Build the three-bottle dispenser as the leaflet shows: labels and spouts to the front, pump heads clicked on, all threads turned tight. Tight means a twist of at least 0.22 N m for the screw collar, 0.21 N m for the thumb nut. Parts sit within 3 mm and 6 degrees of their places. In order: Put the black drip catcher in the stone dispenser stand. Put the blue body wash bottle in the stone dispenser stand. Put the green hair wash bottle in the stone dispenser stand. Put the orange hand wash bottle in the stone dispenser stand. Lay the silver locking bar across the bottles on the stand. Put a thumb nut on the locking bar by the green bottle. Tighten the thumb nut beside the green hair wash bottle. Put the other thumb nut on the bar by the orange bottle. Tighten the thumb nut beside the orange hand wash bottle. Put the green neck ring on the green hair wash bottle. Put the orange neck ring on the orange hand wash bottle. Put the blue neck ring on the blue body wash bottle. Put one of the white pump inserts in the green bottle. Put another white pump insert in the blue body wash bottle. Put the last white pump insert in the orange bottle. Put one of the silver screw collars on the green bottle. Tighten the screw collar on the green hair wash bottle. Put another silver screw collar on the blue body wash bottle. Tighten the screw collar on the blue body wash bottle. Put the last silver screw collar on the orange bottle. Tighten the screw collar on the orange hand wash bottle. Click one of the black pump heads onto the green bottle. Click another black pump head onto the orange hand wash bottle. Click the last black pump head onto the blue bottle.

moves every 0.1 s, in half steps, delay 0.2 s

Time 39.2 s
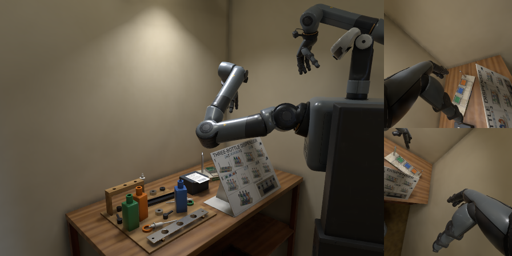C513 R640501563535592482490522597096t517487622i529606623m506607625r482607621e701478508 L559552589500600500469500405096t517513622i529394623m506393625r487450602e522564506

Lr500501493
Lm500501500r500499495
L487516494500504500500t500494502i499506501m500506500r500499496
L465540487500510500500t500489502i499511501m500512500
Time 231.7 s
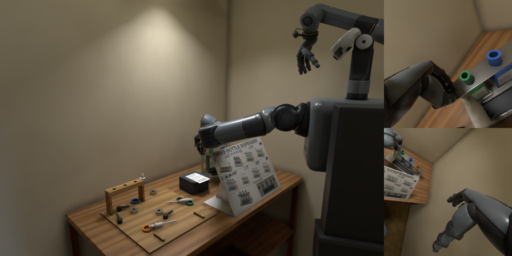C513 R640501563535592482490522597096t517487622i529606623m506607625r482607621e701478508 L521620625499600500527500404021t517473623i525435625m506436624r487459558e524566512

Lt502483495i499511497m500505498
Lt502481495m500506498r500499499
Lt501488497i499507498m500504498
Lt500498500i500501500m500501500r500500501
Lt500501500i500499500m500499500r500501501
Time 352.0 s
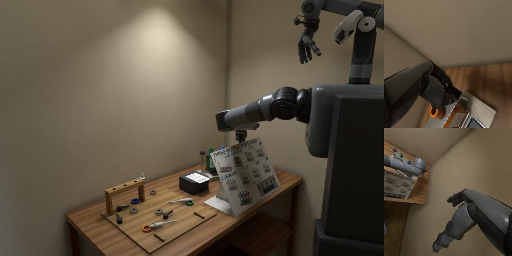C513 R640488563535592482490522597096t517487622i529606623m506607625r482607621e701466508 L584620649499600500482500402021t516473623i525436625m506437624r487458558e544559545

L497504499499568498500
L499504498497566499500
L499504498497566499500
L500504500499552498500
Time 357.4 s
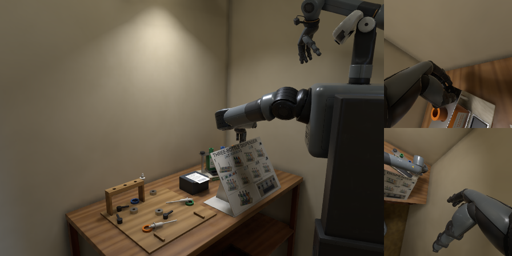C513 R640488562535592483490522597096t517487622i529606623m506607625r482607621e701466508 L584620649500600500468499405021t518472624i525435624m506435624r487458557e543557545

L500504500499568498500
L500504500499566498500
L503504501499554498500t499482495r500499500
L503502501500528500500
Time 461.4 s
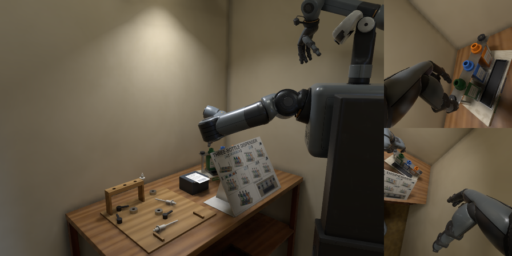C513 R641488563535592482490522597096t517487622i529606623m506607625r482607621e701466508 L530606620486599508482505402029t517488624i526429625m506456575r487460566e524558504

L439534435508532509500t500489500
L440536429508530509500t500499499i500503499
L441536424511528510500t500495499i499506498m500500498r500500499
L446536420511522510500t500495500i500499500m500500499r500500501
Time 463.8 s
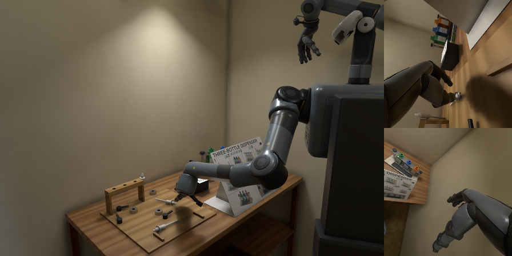C513 R640488563535592482490522597096t517487622i529606623m506607625r482607621e701466508 L488643533450577540464523410008t517471624i525437625m506456575r487459567e563576441

L473534517500510500500
L478532517
L486522511500502500500
L493512504
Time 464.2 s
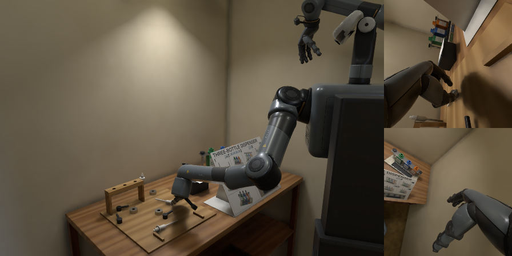C513 R641488563535592482490522597096t517487622i529606623m506607625r482607621e701466508 L484648535452577543458523412008t517471624i525437625m506456575r487459567e559580447

hold
L500500500
hold
hold
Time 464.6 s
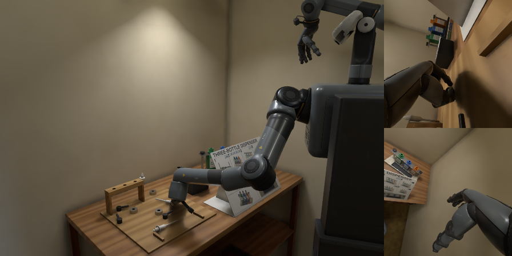C513 R641488563535592482490522597096t517487622i529606623m506607625r482607621e701466508 L481652537453577543457523413008t517471624i525437625m506456575r487459567e557582451

Lt500497500i500503500
Lt500495500i500505500
Lt500495500i500505500
Lt500495500i500505500
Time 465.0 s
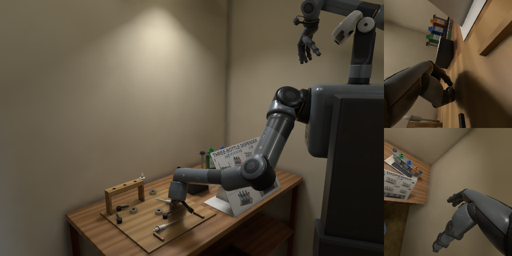C513 R640488563535592482490522597096t517487622i529606623m506607625r482607621e701466508 L481652537453577543458523412007t517470624i525437625m506456575r487459567e557582451

Lt500499500i500501500
Lt500496499i499505498m500500499r500500499
Lt501492497i499509496m500500497r500500497
Lt501490497i499510496
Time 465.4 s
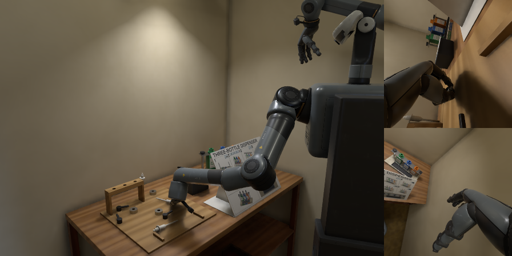C513 R641488563535592482490522597096t517487622i529606623m506607625r482607621e701466508 L481652537453577543458523412001t517466624i525441626m506456575r487459567e557582451

Lm500500497r500500497
Lt502490497i499511496m500500497r500500497
Lm500500497r500500497
Lm500500497r500500497
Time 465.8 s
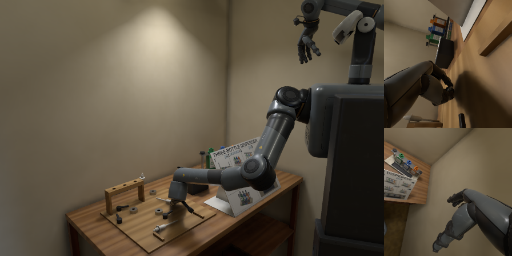C513 R640488563535592482490522597096t517487622i529606623m506607625r482607621e701466508 L481652537453577543458523412000t516465623i524442625m506456572r487459564e557582451

hold
Lm500500497r500499497
L500496500
L501492502499500498500m500500497r500499498
L503478508498498497500
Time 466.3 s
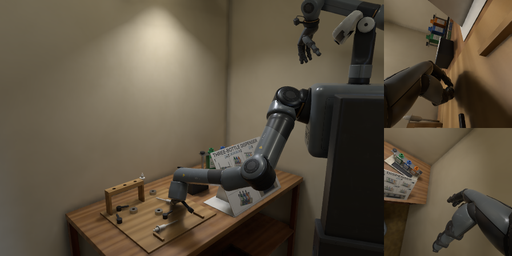C513 R640488563535592482490522597096t517487622i529606623m506607625r482607621e701466508 L481652537453577543458523412000t516465623i524442625m506456567r487459559e557582451

L507464519494496494500m500499498r500499499
L519450540489494486500
L531440563483490478500e457456492
L538434573481488474500e469482511
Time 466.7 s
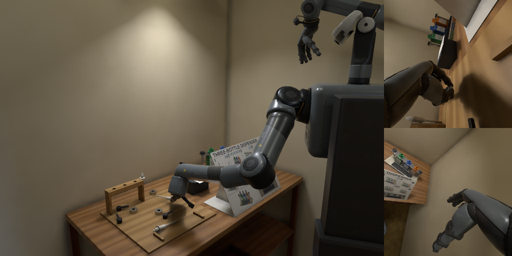C513 R640488563535592482490522597096t517487622i529606623m506607625r482607621e701466508 L482648539454579541459522411000t516465623i524443625m506456564r487458557e556579449

L535432577481488474500e469494525
L535432580482486471500e459492536
L537432579483486470500
L535430577483486470500
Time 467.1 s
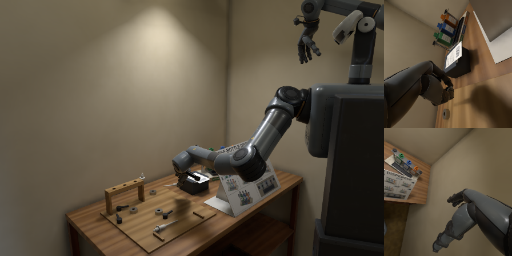C513 R641488563535592482490522597096t517487622i529606623m506607625r482607621e701466508 L491634554468591527469517406000t516465623i524443625m506455564r486457557e547573450

L536430577483488470500
L537434576486488471500
L537432579486488471500t504491497
L535432577487488468500
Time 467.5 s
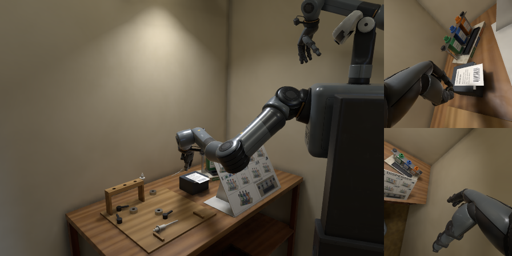C513 R640488563535592482490522597096t517487622i529606623m506607625r482607621e701466508 L500620570487599512481509402000t516465623i524443625m506455564r486457557e537571462

L537434576488488470500
L537434576488488470500
L537434576489488469500
L537434576491488468500
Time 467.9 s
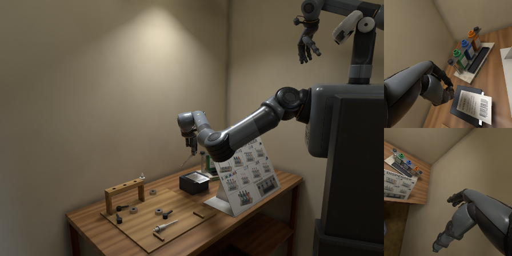C513 R640488563535592482490522597096t517487622i529606623m506607625r482607621e701466508 L509605587510599501492502400000t517465623i524443625m506455564r486457557e528567479

L537436576491488468500
L537438576491488468500t502494499i499507498
L538440578491488468500t502496499i499505498m500500501r500500501
L539446579492488469500m500500502e505468582
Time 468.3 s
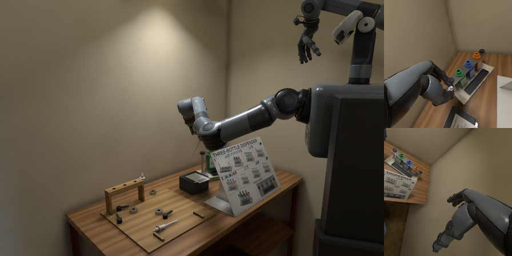C513 R640488563535592483490522597096t517487622i529606623m506607625r482607621e701466508 L518591604534594494500494400000t517465623i524443625m506455564r486457557e525562498

L542454580494488468500t502495499r500501502e512472581
L541482574497490469500t502494499i500507498
L534512564496490472500t501492498i499508498
L521534539498492478500i499509497m500500499r500499499
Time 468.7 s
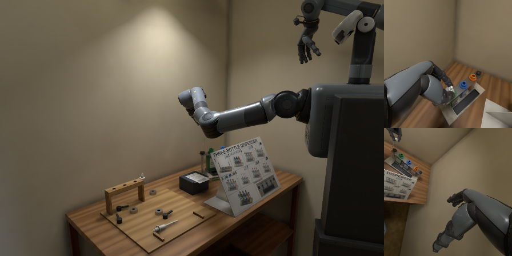C513 R640488563535592483490522597096t517487622i529606623m506607625r482607621e701466508 L527579621557582492506486401001t517466623i524442625m506455565r487458558e526555517

L508544512500494488500t502491497i499510496r500499498
L502532499t502490497m500500498
Lt503490497
hold
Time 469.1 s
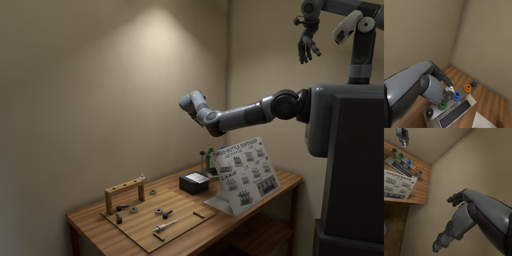C513 R641488563535592482490522597096t517487622i529606623m506607625r482607621e701466508 L533584631570571494509482402000t517466623i524443625m506455565r486457558e531558526

hold
L500500500
hold
L498502501502500496500
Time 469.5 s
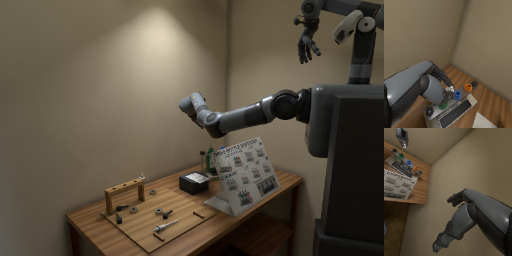C513 R640488563535592482490522597096t517487622i529606623m506607625r482607621e701466508 L532585630570571494510482402000t517465623i524443625m506455563r486457557e531559525

L497504502507500493500
L497504502510500493500
L497504502507500496500
L499506503503500498500
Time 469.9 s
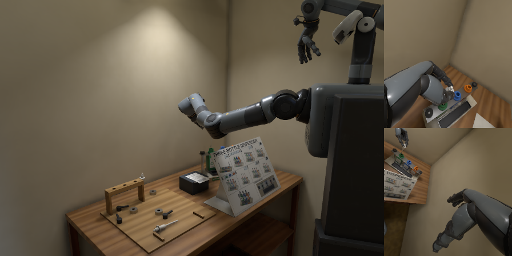C513 R640488563535592482490522597096t517487622i529606623m506607625r482607621e701466508 L532585631572569496509485402000t517465623i524443625m506455563r486457557e531560526

L501510502
L502514499
L502516499
L500512500
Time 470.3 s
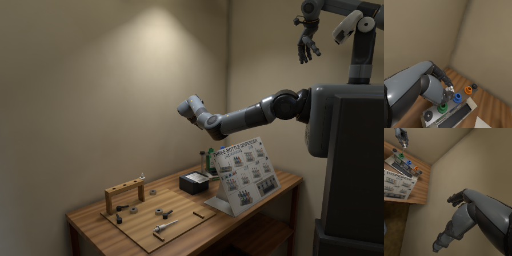C513 R640488563535592482490522597096t517487622i529606623m506607625r482607621e701466508 L532587631573568498509488401000t517465623i524443625m506455563r486457557e532561526

L500504500
hold
hold
hold
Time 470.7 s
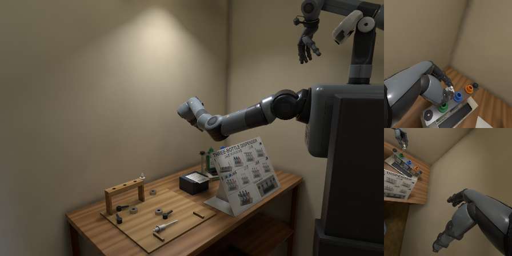C513 R640488563535592482490522597096t517487622i529606623m506607625r482607621e701466508 L532590631573568498509488401000t517465623i524443625m506455563r486457557e532562526

L500508500
L500516500
L502520499
L500518500
L499512498
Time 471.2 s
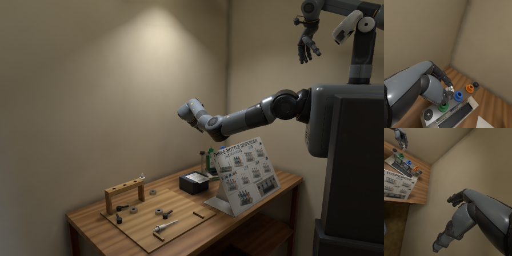C513 R640488563535592482490522597096t517487622i529606623m506607625r482607621e701466508 L532592631573568499509488401000t517465623i524443625m506455563r486457557e533563526

hold
hold
hold
L502516499
L502534499
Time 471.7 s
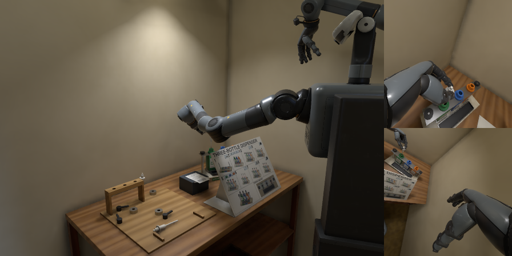C513 R640488563535592482490522597096t517487622i529606623m506607625r482607621e701466508 L532594631573568499509488401000t517465623i524443625m506455563r486457557e533564526

L501542502
L501540502
L500532500
L502524499
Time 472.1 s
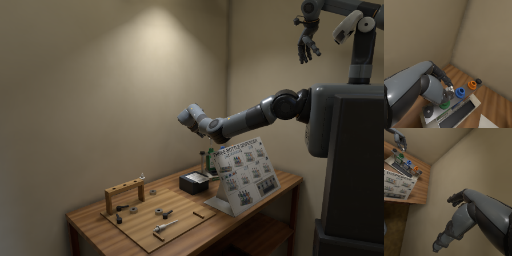C513 R640488563535592482490522597096t517487622i529606623m506607625r482607621e701466508 L532600631573568498509488401000t517465623i524443625m506455563r486457557e535566526

L502518499
L502520499
L500528500
L500536500
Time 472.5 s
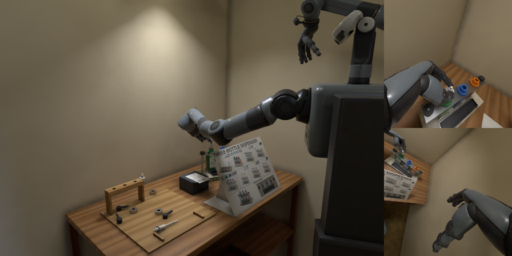C513 R640488563535592482490522597096t517487622i529606623m506607625r482607621e701466508 L532606631573568499509488401000t517465623i524443625m506455563r486457557e536567527

L500530500
L500518500
L502510499
L502506499
